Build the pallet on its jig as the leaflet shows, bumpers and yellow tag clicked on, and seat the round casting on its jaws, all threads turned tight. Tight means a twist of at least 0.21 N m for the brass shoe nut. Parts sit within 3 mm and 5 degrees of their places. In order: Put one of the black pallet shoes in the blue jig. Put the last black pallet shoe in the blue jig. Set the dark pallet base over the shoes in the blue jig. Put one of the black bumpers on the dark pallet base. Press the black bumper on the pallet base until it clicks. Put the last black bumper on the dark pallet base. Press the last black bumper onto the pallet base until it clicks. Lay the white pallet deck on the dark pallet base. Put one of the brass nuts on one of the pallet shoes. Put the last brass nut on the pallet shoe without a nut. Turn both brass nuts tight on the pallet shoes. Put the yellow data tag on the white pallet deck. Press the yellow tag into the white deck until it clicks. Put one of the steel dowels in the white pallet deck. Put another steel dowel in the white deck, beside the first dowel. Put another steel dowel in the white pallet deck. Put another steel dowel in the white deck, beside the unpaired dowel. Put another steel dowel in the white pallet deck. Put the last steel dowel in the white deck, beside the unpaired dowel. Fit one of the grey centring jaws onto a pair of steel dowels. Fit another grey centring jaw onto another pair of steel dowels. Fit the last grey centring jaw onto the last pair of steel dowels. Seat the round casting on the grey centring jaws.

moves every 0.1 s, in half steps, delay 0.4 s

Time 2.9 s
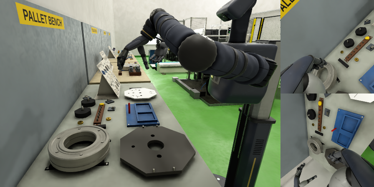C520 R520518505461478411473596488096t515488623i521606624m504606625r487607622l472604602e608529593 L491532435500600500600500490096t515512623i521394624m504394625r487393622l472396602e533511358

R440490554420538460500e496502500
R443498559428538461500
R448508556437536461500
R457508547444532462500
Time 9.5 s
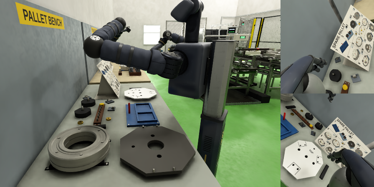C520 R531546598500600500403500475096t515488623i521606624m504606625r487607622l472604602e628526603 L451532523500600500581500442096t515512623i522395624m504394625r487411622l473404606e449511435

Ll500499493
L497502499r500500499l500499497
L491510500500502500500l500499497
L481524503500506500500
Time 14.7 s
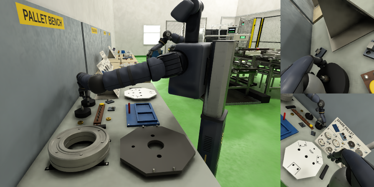C520 R531546598500600500403500475096t515488623i521606624m504606625r487607622l472604602e627527603 L406609527500600499528499404082t515501625i524405625m506404625r490460561l479460555e449552435

L516460496500508500500r500499499l500499498
L537446492500516500500e494472476
L562444485500526500500
L584452479500538500500r499499499
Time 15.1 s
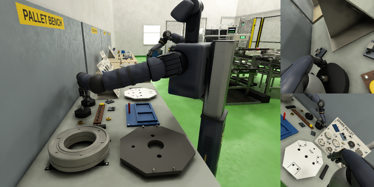C520 R531546598500600500403500475096t515488623i521606624m504606625r487607622l472604602e628527603 L406608527500600499528499404082t515501625i524404625m506404625r490459558l478459553e449551435

L596464477502546499500
L600474475501550497500
L600480475499554498500
L601482477500556500500e502498483
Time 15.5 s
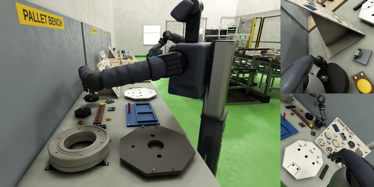C520 R531546598500600500403500475096t515488623i521606624m504606625r487607622l472604602e627526603 L416598525499600499513499401082t515501625i524404625m506404625r490459557l478458551e448547430

L599484477499558498500e502498490
L594486478499558498500e500500500
L593488479499556498500e499502507
L594490478499556498500e499506512
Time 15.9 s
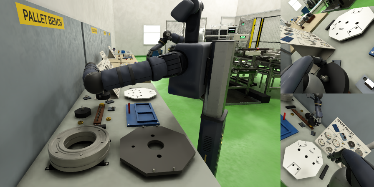C520 R531546598500600500403500475096t515488623i521606624m504606625r487607622l472604602e628527603 L438593520499600500474500403082t515501625i524404625m506404625r490458556l478458551e449547422

L596492477499558498500e498504514
L599494477499558498500e498506522
L601496477499556498500e498506526
L604498475499554498500t504452494r500499500e498508530
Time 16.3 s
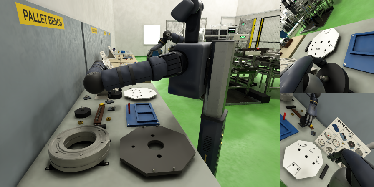C520 R531546598500600500403500475096t515488623i521606624m504606625r487607622l472604602e628526603 L458590515499600500436499423082t515501625i524404625m506404625r490458556l478458551e450546420

L604504475499550498500e499512532
L601512477499544498500e501518536
L585526480499536498500e502522530
L562536485500526500500e505522527
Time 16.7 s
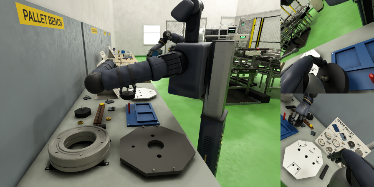C520 R531546598500600500403500475096t515488623i521606624m504606625r487607622l472604602e628526603 L480589510499600500410499457082t515501625i524404625m506404625r490458556l478458551e449548424

L534536491500514500500e506520515
L514530497499506498500e505518504
L504518498e503510501
Le501504497
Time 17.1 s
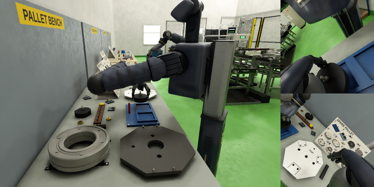C520 R532546598500600500403500475096t515488623i521606624m504606625r487607622l472604602e628526603 L500594505500600500401500487082t515501625i524404625m506404625r490457556l478458551e449551432

hold
hold
hold
L499500503501498502500
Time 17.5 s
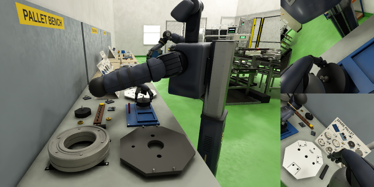C520 R531546598500600500403500475096t515488623i521606624m504606625r487607622l472604602e628527603 L503599505500600499400500491082t515501625i524404625m506404625r490457556l478458551e450555434

L499502503
L501506502499498503500
L501512502499498503500
L500520500
L500524500
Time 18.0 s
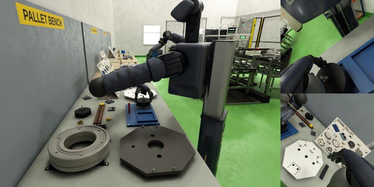C520 R531546598500600500403500475096t515488623i521606624m504606625r487607622l472604602e628526603 L503600505500600500400500491082t516501625i524404625m506404625r490457556l478458551e450555434

L502520499
L500514500
Lt500452494i499528500m499523498
hold
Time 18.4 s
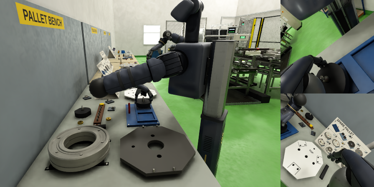C520 R531546598500600500403500475096t515488623i521606624m504606625r487607622l472604602e628526603 L503603505498600499401498489082t515501625i524404625m506404625r490457556l478458551e451556434

hold
L500502500
hold
hold
